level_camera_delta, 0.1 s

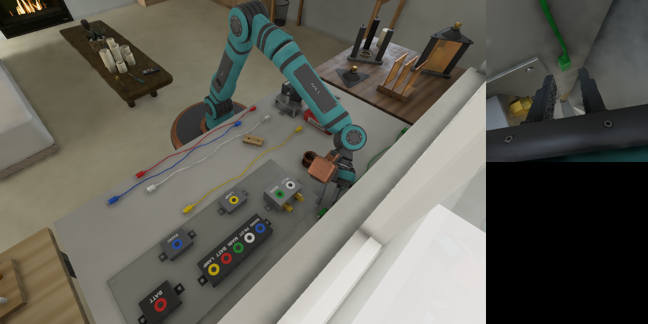R 255 698 383, -37 57 -73, 75 -28 -60, 30. Camera 1533, -1 78 62, 100 1 0

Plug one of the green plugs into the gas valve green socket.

R498513489496503502500
